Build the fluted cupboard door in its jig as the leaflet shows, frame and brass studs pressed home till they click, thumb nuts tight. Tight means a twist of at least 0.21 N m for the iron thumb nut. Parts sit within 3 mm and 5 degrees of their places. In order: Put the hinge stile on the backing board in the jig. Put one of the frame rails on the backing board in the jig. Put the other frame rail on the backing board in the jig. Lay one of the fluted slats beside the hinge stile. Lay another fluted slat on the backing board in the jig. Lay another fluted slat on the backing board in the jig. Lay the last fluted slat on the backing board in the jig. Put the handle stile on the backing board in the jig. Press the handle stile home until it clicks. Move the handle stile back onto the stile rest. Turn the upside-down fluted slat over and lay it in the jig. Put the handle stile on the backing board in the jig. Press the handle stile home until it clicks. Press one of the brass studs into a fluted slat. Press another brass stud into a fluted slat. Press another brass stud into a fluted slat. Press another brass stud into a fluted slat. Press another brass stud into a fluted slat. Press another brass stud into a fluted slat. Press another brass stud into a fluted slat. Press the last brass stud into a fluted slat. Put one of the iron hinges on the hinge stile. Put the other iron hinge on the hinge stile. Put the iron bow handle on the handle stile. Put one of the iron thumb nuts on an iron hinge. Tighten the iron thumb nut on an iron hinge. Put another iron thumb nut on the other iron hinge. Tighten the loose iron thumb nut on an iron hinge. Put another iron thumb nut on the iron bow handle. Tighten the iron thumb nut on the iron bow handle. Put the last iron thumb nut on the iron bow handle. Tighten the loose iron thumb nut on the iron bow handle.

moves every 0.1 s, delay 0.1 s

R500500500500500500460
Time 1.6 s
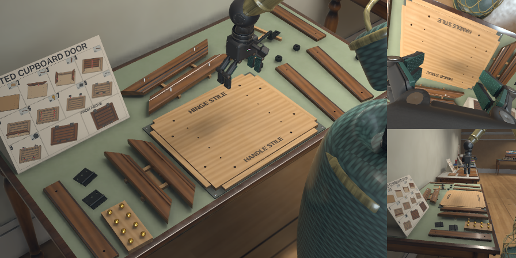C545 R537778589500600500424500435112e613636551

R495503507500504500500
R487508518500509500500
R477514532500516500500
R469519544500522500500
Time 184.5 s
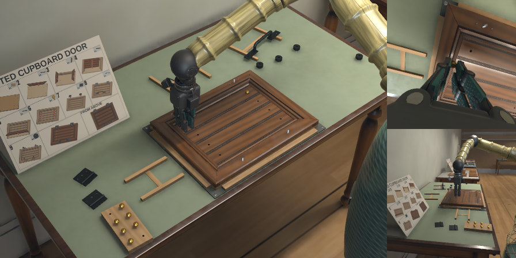C545 R497816582499600499578501562014e599710625

R507509527501499499500
R504510516
R501509507
R501507501
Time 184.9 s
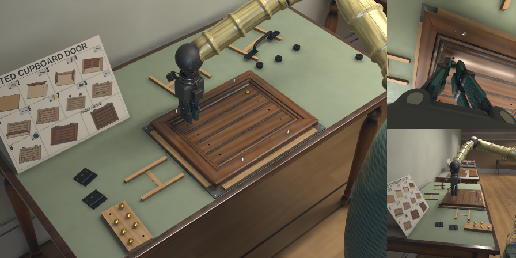C545 R499820590500600500578500563014e602712627

R501504499
R500503499
R500502499
R500501499
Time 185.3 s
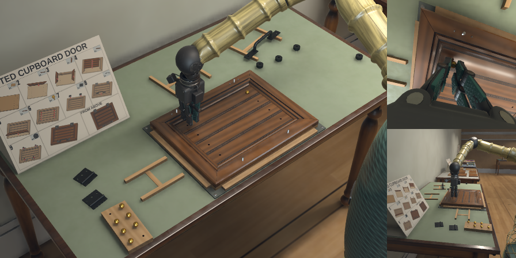C545 R499822590500600500578500563014e601713627

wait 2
R499501500
R499503500
R500505500
R500505500499500501500
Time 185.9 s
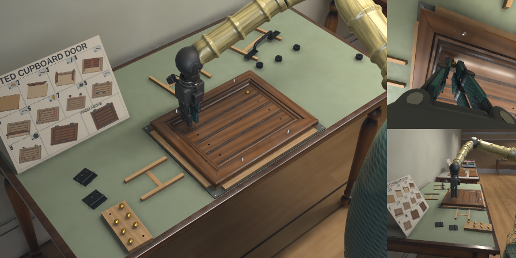C545 R499823590500600500578500563014e601713627

R500505499
R500505499500500500500
R500505499e499505501
R500505499
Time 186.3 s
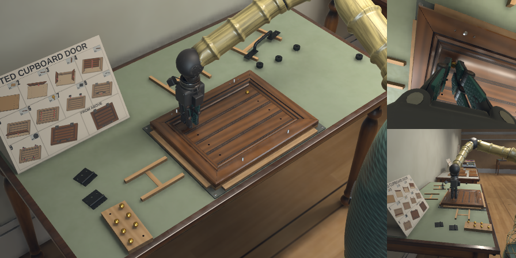C545 R499825590500600499578501563014e601715627

R501506500
R500505500
R500505500
R500505500
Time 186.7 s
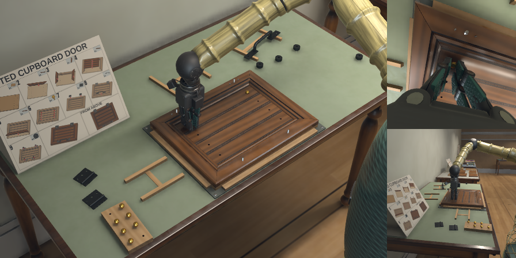C545 R499828590500600499578501563014e600716627

R500505500
R500504499
R500504500
R500505500
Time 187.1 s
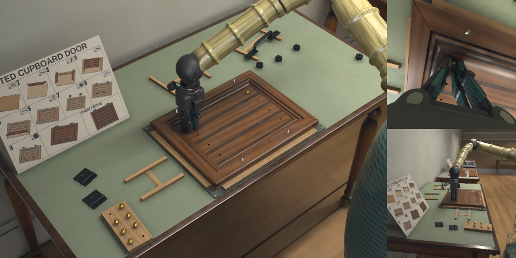C545 R499830590500600500578501563014e599717627

R500507500
R500508500
R499500500500500500500
R500500501
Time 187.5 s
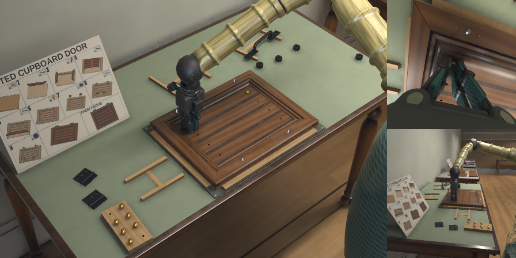C545 R499830590499600500578501563014e599716627

hold
hold
hold
hold
R500500500
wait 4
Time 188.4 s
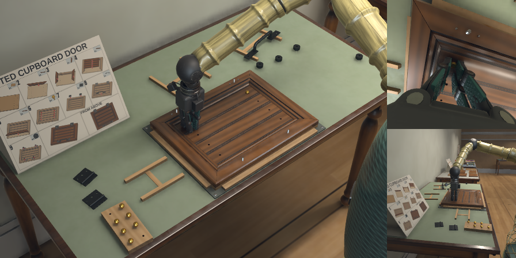C545 R499830590499600500578501563014e599716627

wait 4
R500500500500500500510
hold
hold
hold
R500495499
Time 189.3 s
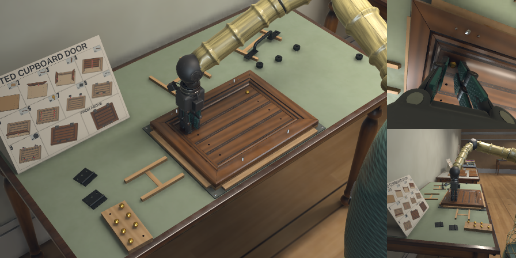C545 R499830590499600500578501563024e599716627

R499483498
R497474490500500500504
R491475472e489487490
R486481457500501499500e477489484
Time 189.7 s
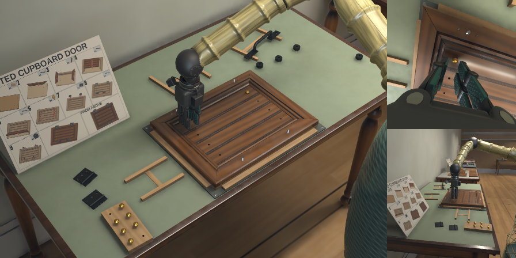C545 R497821585499600499578501563028e598712625

R483489449e470490480
R483495448500501500500e467493478
R484499447e466495476
R484500448e466496474
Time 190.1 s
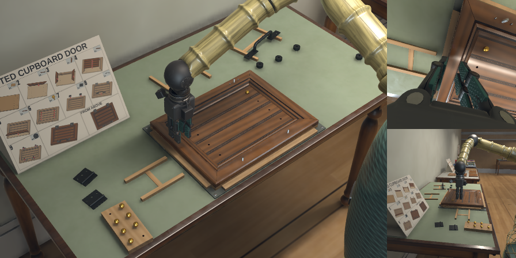C545 R490818562500600500579500562028e584708615

R483500447500501500500e467496473
R483499448e467498472
R483500448e468499471
R483500447499501500500e469499469
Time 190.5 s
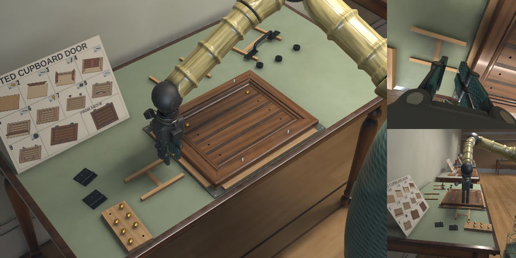C545 R482818539500600500579500561028e569707603

R484500448e470500468
R483499448500501501500e471501467
R484499447e471502465
R484500447e472502463
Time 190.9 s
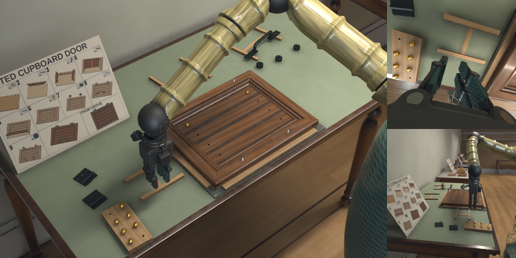C545 R475818517500600500580500560028e556707588

R483500447499501500500e473503462
R483500447e475505462
R484500448500501501500e476506461
R484501450500501501500e478507461
